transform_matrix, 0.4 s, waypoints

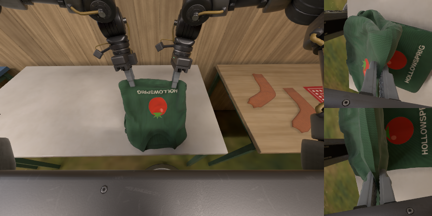R 478 -52 250, -30 16 -94, 95 8 -29, 7. L 481 128 255, -30 -16 -94, 95 -7 -29, 7. Base. Head 0 55. Camera 122 0 579, 57 0 -82, 0 -100 0
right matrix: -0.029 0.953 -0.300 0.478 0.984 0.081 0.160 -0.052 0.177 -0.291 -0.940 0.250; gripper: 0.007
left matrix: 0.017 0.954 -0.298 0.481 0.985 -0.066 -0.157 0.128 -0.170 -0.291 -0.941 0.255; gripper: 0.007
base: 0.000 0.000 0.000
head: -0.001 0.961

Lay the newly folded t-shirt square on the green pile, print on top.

right matrix: -0.023 0.939 -0.343 0.580 0.985 0.080 0.152 -0.051 0.170 -0.334 -0.927 0.152; gripper: 0.006
left matrix: 0.009 0.941 -0.339 0.586 0.985 -0.067 -0.160 0.130 -0.174 -0.333 -0.927 0.153
